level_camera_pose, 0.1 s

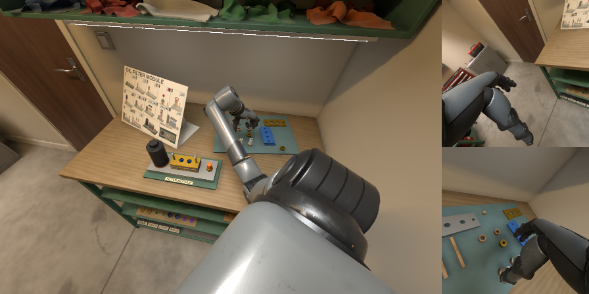R 109 524 595, -1 100 0, 91 1 42, 80, tips 17 -2 124, 28 95 125, 6 95 124, -13 40 67. L -548 369 47, 0 100 0, 74 0 -67, 96, tips 17 13 122, 29 -106 123, 6 -107 125, -18 -107 121. Base. Head -48 48. Camera 623, 0 74 67, 100 0 0
R527631399499600500591501542080t500500500i500500500m500500500r500500500 L363592262500600500574500433096t500500500i500500500m500500500r500500500 B500500500 E500500

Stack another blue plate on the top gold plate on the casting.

R540633402499600500596500527081r500500499
